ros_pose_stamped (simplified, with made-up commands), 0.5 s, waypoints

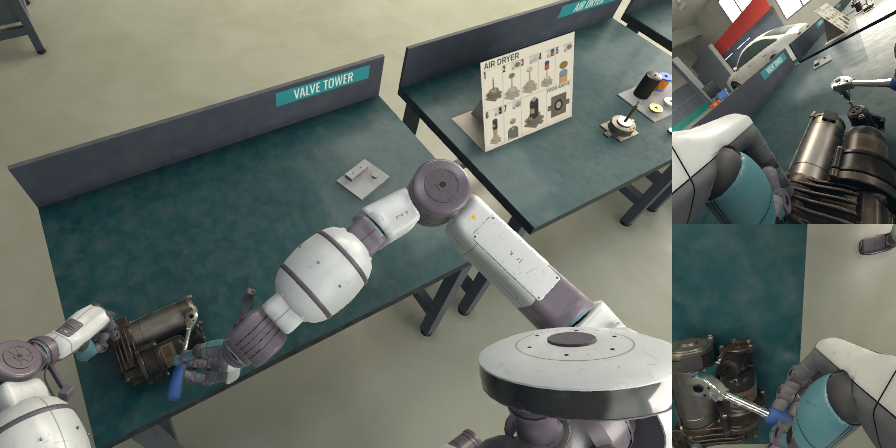R 643 428 133, 56 76 -32, -31 -17 -94, 13, tips 22 40 153, 32 71 154, 9 75 154. L 811 539 96, 12 -17 -98, -54 81 -21, 0, tips 30 -55 100, 25 -63 155, 8 -54 93. Base. Camera 209 401 1134, 45 -37 -81, -58 -81 5
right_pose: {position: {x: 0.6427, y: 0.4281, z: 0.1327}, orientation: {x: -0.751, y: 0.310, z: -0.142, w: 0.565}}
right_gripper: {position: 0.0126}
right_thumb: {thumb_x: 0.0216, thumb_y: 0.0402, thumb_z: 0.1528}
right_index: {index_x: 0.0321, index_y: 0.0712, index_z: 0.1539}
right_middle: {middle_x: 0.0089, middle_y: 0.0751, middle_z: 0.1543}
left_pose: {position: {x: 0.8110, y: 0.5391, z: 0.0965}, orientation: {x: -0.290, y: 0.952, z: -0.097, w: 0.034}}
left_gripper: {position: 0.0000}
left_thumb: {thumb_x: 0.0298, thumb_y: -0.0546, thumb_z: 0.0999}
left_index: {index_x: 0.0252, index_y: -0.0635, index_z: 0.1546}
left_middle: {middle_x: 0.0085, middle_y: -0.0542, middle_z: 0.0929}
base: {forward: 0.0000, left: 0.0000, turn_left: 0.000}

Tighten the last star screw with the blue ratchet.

right_pose: {position: {x: 0.6277, y: 0.3757, z: 0.1282}, orientation: {x: -0.808, y: 0.113, z: 0.019, w: 0.578}}
right_gripper: {position: 0.0001}
right_thumb: {thumb_x: 0.0385, thumb_y: 0.0882, thumb_z: 0.1278}
right_index: {index_x: 0.0299, index_y: 0.0552, index_z: 0.1473}
right_middle: {middle_x: 0.0068, middle_y: 0.0470, middle_z: 0.1373}
left_pose: {position: {x: 0.8130, y: 0.5395, z: 0.0764}, orientation: {x: -0.290, y: 0.953, z: -0.085, w: 0.029}}
left_thumb: {thumb_x: 0.0297, thumb_y: -0.0543, thumb_z: 0.0998}
left_index: {index_x: 0.0243, index_y: -0.0681, index_z: 0.1555}
left_middle: {middle_x: 0.0082, middle_y: -0.0540, middle_z: 0.0925}
base: {forward: -0.0001, left: 0.0000, turn_left: 0.000}
